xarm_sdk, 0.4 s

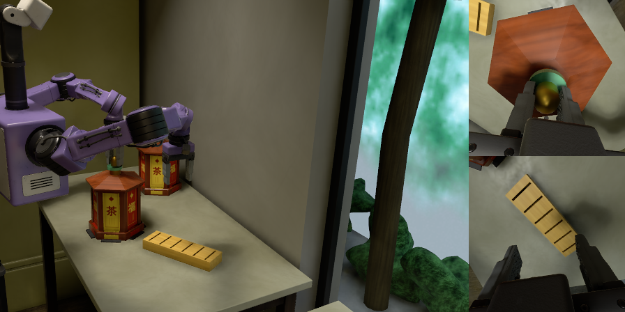R 460 -259 265, 0 1 -100, 99 -17 0, 70. L 367 -7 267, 0 0 -100, -48 88 0, 31. Base. Camera -452 -1529 885, 64 70 -32, 75 -66 5
right.set_servo_cartesian([460.0, -258.6, 264.7, 179.9, -0.4, 80.1])
right.set_gripper_position(630)
left.set_servo_cartesian([366.8, -7.4, 267.1, -180.0, 0.0, -151.4])
left.set_gripper_position(276)
base.move(0.0, 0.0, 0.0)

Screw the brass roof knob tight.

right.set_servo_cartesian([459.7, -258.5, 264.7, 180.0, -0.4, 80.1])
left.set_servo_cartesian([366.0, -6.6, 268.0, -180.0, 0.0, -211.3])
left.set_gripper_position(231)
